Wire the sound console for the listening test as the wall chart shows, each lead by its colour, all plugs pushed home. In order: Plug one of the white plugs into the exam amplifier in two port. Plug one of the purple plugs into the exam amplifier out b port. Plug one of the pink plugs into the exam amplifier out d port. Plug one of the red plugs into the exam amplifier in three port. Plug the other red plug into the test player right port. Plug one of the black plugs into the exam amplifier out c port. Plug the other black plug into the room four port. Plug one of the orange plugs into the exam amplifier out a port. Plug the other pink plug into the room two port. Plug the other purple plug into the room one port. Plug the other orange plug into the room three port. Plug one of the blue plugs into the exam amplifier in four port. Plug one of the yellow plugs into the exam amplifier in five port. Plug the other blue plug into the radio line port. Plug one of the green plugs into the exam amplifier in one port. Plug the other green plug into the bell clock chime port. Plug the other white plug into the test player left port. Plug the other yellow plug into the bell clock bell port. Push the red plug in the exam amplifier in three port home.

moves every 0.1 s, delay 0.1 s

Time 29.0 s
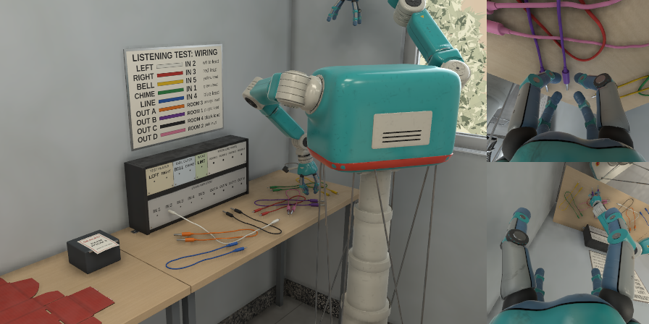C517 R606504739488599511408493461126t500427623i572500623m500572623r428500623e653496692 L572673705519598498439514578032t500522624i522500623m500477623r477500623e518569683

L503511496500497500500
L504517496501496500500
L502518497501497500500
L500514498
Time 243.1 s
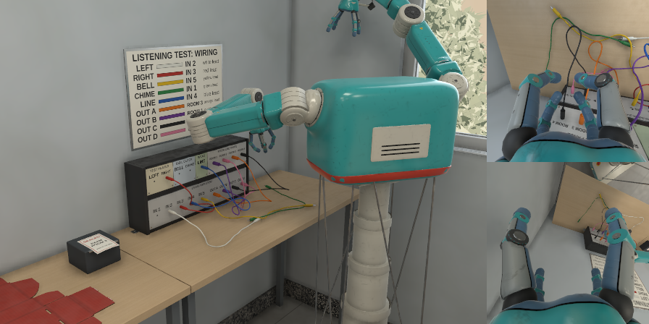C517 R606514739488599511408493461126t500427623i572500623m500572623r428500623e654506692 L525625696522597513509511401032t500523623i523500623m500478623r477500623e471588634

L536497515500507506500e518486541
L532497513500507507500e520483539
L529497511500507508500e519480535
L525497509501506509500e519479531
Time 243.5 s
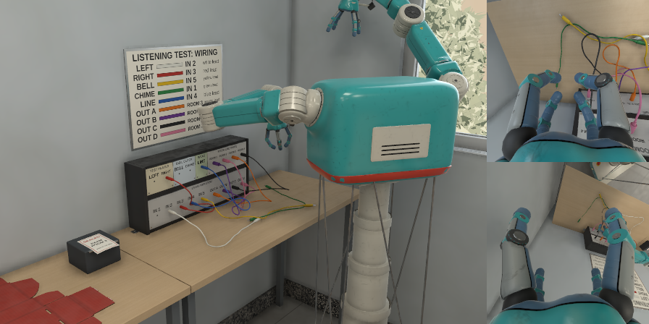C517 R606514739488599511408493461126t500427623i572500623m500572623r428500623e654506692 L540625704515598510498510401032t500523623i523500623m500478623r477500623e479582653

L521496508502505509500e518480526
L517496507502504509500e520481524
L514497506502504508500e518480520
L511497505502503507500e516482516
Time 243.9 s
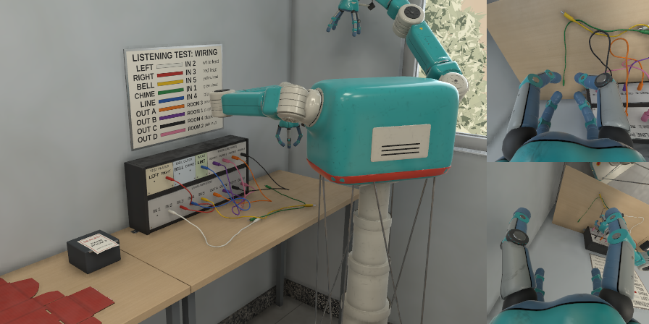C517 R606514739488599511408493461126t500427623i572500623m500572623r428500623e653506692 L549624708502599511489511401032t500523623i523500623m500478623r477500623e487573665

L508497504502502507500e514486513
L506497503502502506500e510488509
L504497502501502504500e507491506
L502497501501501503500e505494504
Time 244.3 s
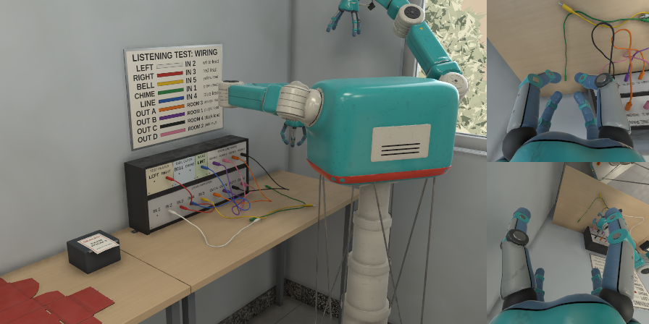C517 R606515739488599511408493461126t500427623i572500623m500572623r428500623e654506692 L553623710492599513483512402032t500523623i523500623m500478623r477500623e493567671

L502498500
hold
hold
hold
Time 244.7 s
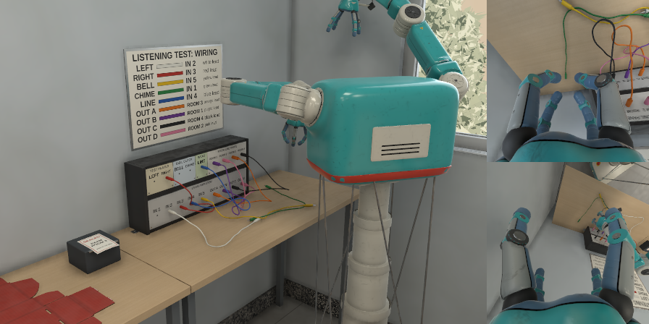C517 R606515739488599511408493461126t500427623i572500623m500572623r428500623e654506692 L554623711490598514482512402032t500523623i523500623m500478623r477500623e495565673

L498504506
L496510514500501500500
L494520527500502500500
L491528538500502500500
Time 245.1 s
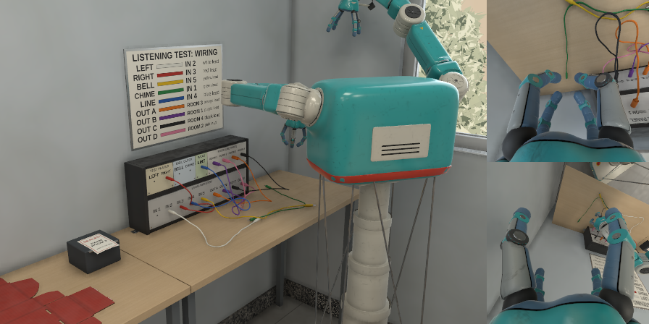C517 R606514739488599511408493461126t500427623i572500623m500572623r428500623e654506692 L553626716490599514481512403032t500523623i523500623m500478623r477500623e495566673

L488534543500503500500
L486538544501503500500
L483543539501502500500
L480547531501502500500
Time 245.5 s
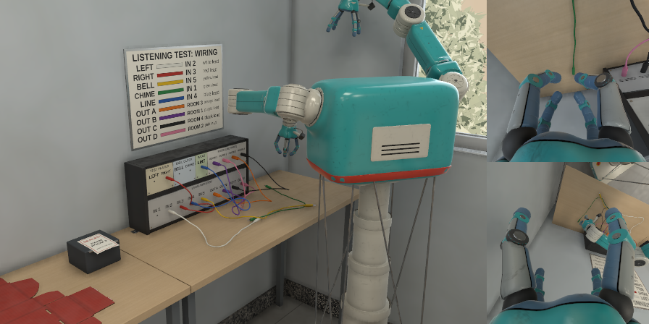C517 R606515739488599511408493461126t500427623i572500623m500572623r428500623e654506692 L547642734491599514478512403032t500523623i523500623m500478623r477500623e502575676

L478548523501502500500e513524502
L479547517
L484542511501501500500
L491536506
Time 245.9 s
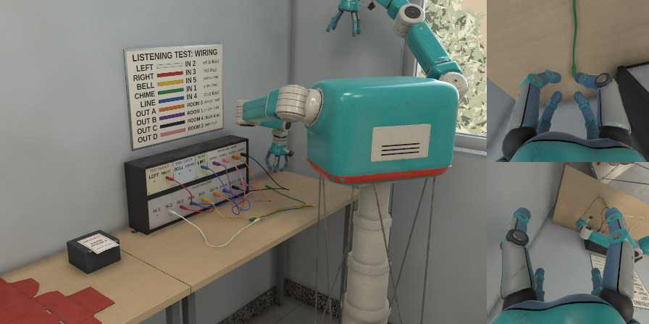C517 R606515739488599511408493461126t500427623i572500623m500572623r428500623e654506692 L538664744491599514476511404032t500523623i523500623m500478623r477500623e508586678

L496524503
L499514500
L500505499
hold
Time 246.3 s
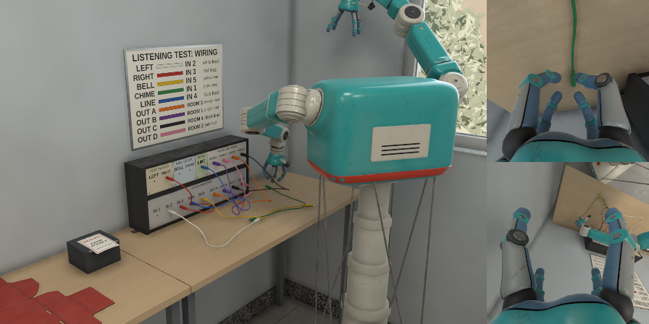C517 R606514739488599511408493461126t500427623i572500623m500572623r428500623e654506692 L536674745491599514475512404032t500523623i523500623m500478623r477500623e513593677

hold
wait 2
L497502500501499500500
L494506501501497500500
L493512501500496500500
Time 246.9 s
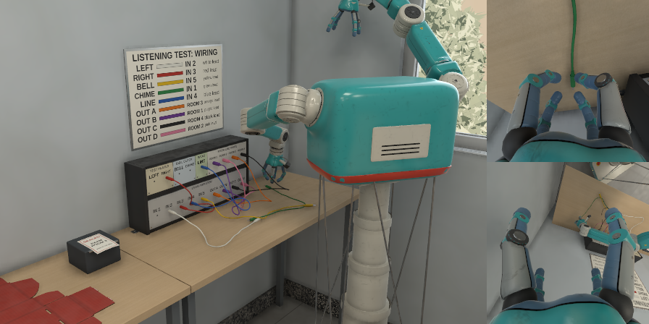C517 R606514739488599511408493461126t500427623i572500623m500572623r428500623e654506692 L535675745491598515477513404032t500523623i523500623m500478623r477500623e513594677

L492516502500496501500
L495516501
L499512500
L500507499
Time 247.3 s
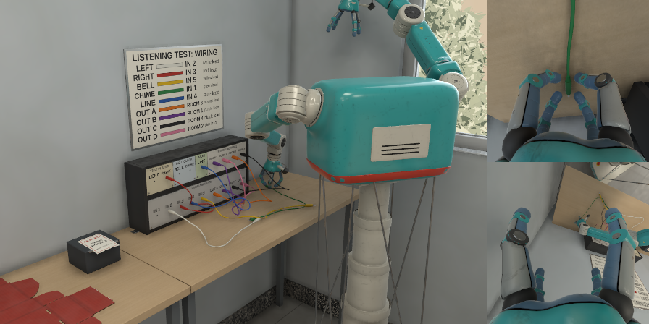C517 R606515739488599511408493461126t500427623i572500623m500572623r428500623e654506692 L533682746490598514481512403032t500523623i523500623m500478623r477500623e517598677

L500503499
L499501500
hold
hold
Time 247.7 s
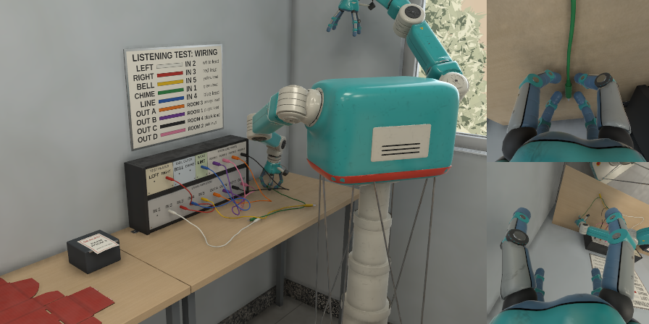C517 R606514738488599511408493461126t500427623i572500623m500572623r428500623e654506692 L533683746490598514481512403032t500522623i523500623m500478623r477500623e518599677

L500501498t500497500i496500500m500504500r504500500
L501501497t500496500i495500500m500505500r505500500
hold
Lt500496500i495500500m500505500r505500500
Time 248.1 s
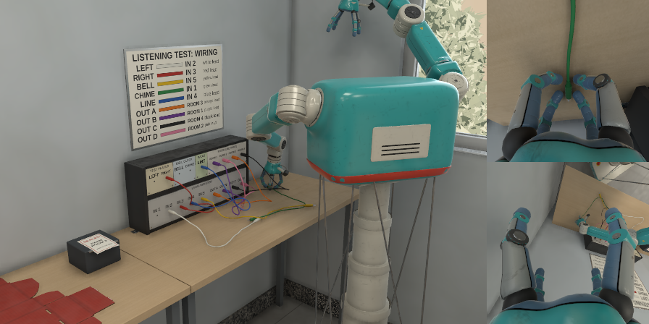C517 R606514739488599511408493461126t500427623i572500623m500572623r428500623e654506692 L533683746490598514481512403025t500519622i519500623m500481623r480500623e518599677

Lt500497501i496500500m500505500r505500500
Lt500497501i496500500m500505500r505500500
Lt500496501i496500500m500505500r505500500
Lt500496500i496500500m500505500r505500500
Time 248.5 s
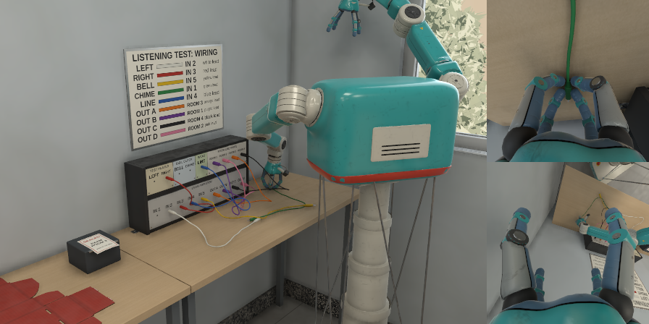C517 R606514738488599511408493461126t500427623i572500623m500572623r428500623e654506692 L533683746490598514481512403016t500515623i515500623m500486623r485500623e518599677

Lt500495500i495500500m500506500r505500500
Lt500495500i495500500m500500499r500500499
Lt500501500i495500500m500500499
Lt500494496i490500495m500512494r512500494
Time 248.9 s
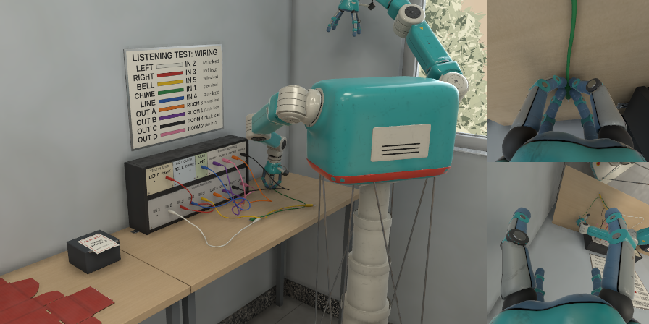C517 R606514738488599511408493461126t500427623i572500623m500572623r428500623e654506692 L533683746490598514481512403011t500511624i511500624m500487624r487500624e518599677

hold
Lt500493497m500513495r513500495
L500497499t500493497i490500494m500514494r514500494
L500493499t500492497i489500494m500515493r515500493
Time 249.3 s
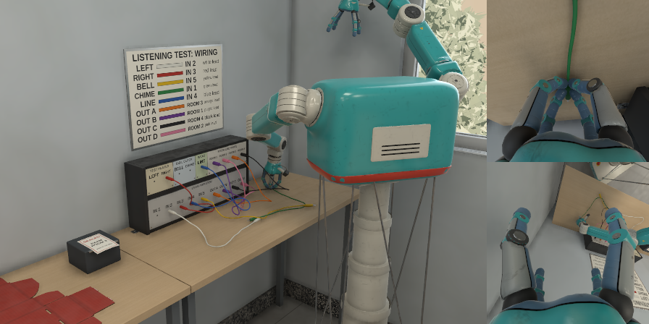C517 R606514739488599511408493461126t500427623i572500623m500572623r428500623e654506692 L533683746490598515481512403009t500510623i509500623m500488624r487500624e518599677

L499482500t500492496i489500494m500516492r516500492
L499472501t500493496i488500493m500517490r518500490e485482501
L499472500t500492495i487500492m500519489r519500489
L500479500t500491495i485500491m500520488r520500488
